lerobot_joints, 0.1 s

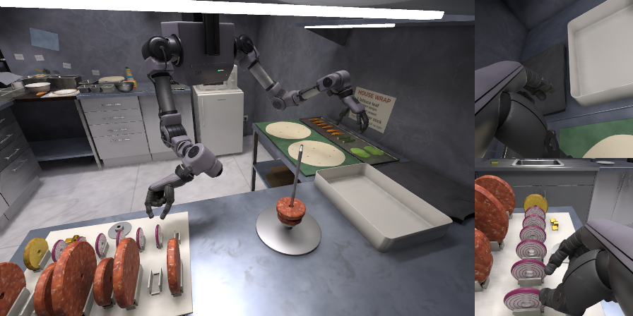R joints 16 5 79 -47 -101 139, 469 -462 91, 35 -44 -82, -73 -69 6, 8, tips 15 31 124, 22 63 125, 5 43 74, -11 40 66, -27 38 59. L joints 28 27 95 26 -86 2, 592 424 207, 0 0 -100, -100 0 0, 96, tips 15 12 123, 26 -105 124, 5 -106 125, -16 -106 122, -40 -102 103. Torso joints 573. Base. Camera 1020 -592 590, -67 55 -50, 63 78 1
{"right_j1.pos": 15.6, "right_j2.pos": 4.5, "right_j3.pos": 79.3, "right_j4.pos": -47.1, "right_j5.pos": -101.2, "right_j6.pos": 139.0, "right_grip.pos": 8, "right_thumb_x.pos": 15.1, "right_thumb_y.pos": 30.6, "right_thumb_z.pos": 124.3, "right_index_x.pos": 21.9, "right_index_y.pos": 63.0, "right_index_z.pos": 125.4, "right_middle_x.pos": 5.0, "right_middle_y.pos": 43.4, "right_middle_z.pos": 74.4, "right_ring_x.pos": -11.3, "right_ring_y.pos": 40.3, "right_ring_z.pos": 66.4, "right_little_x.pos": -27.1, "right_little_y.pos": 37.7, "right_little_z.pos": 59.3, "left_j1.pos": 27.8, "left_j2.pos": 26.5, "left_j3.pos": 95.4, "left_j4.pos": 26.3, "left_j5.pos": -85.6, "left_j6.pos": 2.5, "left_grip.pos": 100, "left_thumb_x.pos": 15.0, "left_thumb_y.pos": 12.0, "left_thumb_z.pos": 123.1, "left_index_x.pos": 25.9, "left_index_y.pos": -105.4, "left_index_z.pos": 124.4, "left_middle_x.pos": 5.0, "left_middle_y.pos": -106.2, "left_middle_z.pos": 125.3, "left_ring_x.pos": -16.1, "left_ring_y.pos": -106.4, "left_ring_z.pos": 121.7, "left_little_x.pos": -39.7, "left_little_y.pos": -102.0, "left_little_z.pos": 103.2, "t1.pos": 572.6, "forward.pos": 0.0, "left.pos": 0.0, "turn_left.pos": 0.0}

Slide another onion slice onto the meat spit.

{"right_j1.pos": 17.2, "right_j2.pos": 4.9, "right_j3.pos": 73.1, "right_j4.pos": -46.3, "right_j5.pos": -97.9, "right_j6.pos": 142.2, "right_grip.pos": 8, "right_thumb_x.pos": 15.2, "right_thumb_y.pos": 30.5, "right_thumb_z.pos": 124.3, "right_index_x.pos": 22.1, "right_index_y.pos": 63.1, "right_index_z.pos": 125.4, "right_middle_x.pos": 5.0, "right_middle_y.pos": 43.6, "right_middle_z.pos": 74.7, "right_ring_x.pos": -11.4, "right_ring_y.pos": 40.3, "right_ring_z.pos": 66.5, "right_little_x.pos": -27.1, "right_little_y.pos": 37.8, "right_little_z.pos": 59.3, "left_j1.pos": 27.8, "left_j2.pos": 26.5, "left_j3.pos": 95.4, "left_j4.pos": 26.3, "left_j5.pos": -85.6, "left_j6.pos": 2.5, "left_grip.pos": 100, "left_thumb_x.pos": 15.0, "left_thumb_y.pos": 12.0, "left_thumb_z.pos": 123.1, "left_index_x.pos": 25.9, "left_index_y.pos": -105.4, "left_index_z.pos": 124.4, "left_middle_x.pos": 5.0, "left_middle_y.pos": -106.2, "left_middle_z.pos": 125.3, "left_ring_x.pos": -16.1, "left_ring_y.pos": -106.4, "left_ring_z.pos": 121.7, "left_little_x.pos": -39.7, "left_little_y.pos": -102.0, "left_little_z.pos": 103.2, "t1.pos": 572.6, "forward.pos": 0.0, "left.pos": 0.0, "turn_left.pos": 0.0}
